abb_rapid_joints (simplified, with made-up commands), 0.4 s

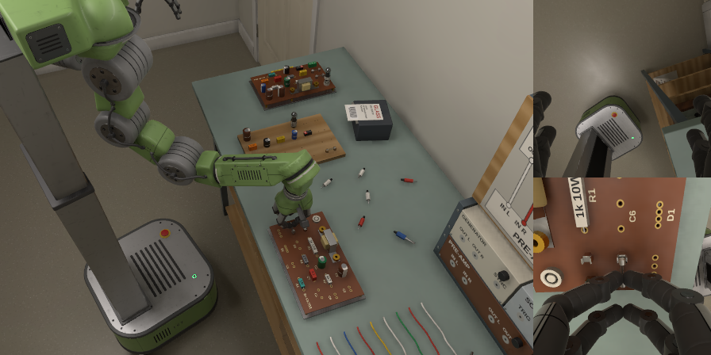R joints 52 -11 50 70 69 -150 -151, 340 -477 58, 4 14 -99, -96 29 0, 0, tips 18 -6 147, 18 8 147, -18 7 147, -18 -6 147. L joints 35 -11 96 25 125 142 -127, 441 447 190, 0 0 -100, 80 -60 0, 126, tips 18 74 147, 18 -74 147, -18 -74 147, -18 74 147. Torso joints 790. Base. Camera -131 -1034 1124, 37 52 -77, 81 -58 -1
T_ROB_R: MoveAbsJ [51.7,-11.5,50.1,70.2,69.0,-149.5,-150.5], v10, fine, tool0;
T_ROB_R: g_MoveTo 0.0;
T_ROB_R: Set_thumb [18.3,-5.8,147.0];
T_ROB_R: Set_index [18.4,8.1,147.0];
T_ROB_R: Set_middle [-18.4,7.1,147.4];
T_ROB_R: Set_ring [-18.4,-6.4,147.1];
T_ROB_L: MoveAbsJ [34.7,-11.4,96.2,25.2,124.6,141.7,-126.5], v10, fine, tool0;
T_ROB_L: g_MoveTo 126.1;
T_ROB_L: Set_thumb [18.4,74.0,146.6];
T_ROB_L: Set_index [18.4,-74.1,146.5];
T_ROB_L: Set_middle [-18.4,-74.1,146.5];
T_ROB_L: Set_ring [-18.4,74.1,146.5];
Set_torso [790.4];
Set_base [0.0,0.0,0.0];

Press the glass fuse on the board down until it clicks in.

T_ROB_R: MoveAbsJ [51.7,-10.6,47.4,70.9,67.0,-147.2,-152.5], v30, fine, tool0;
T_ROB_R: Set_thumb [18.2,0.9,144.2];
T_ROB_R: Set_index [18.4,-1.2,143.0];
T_ROB_R: Set_middle [-18.4,-4.0,142.8];
T_ROB_R: Set_ring [-18.4,4.4,142.6];
T_ROB_L: MoveAbsJ [34.6,-11.3,96.1,25.2,124.6,141.8,-126.5], v10, fine, tool0;
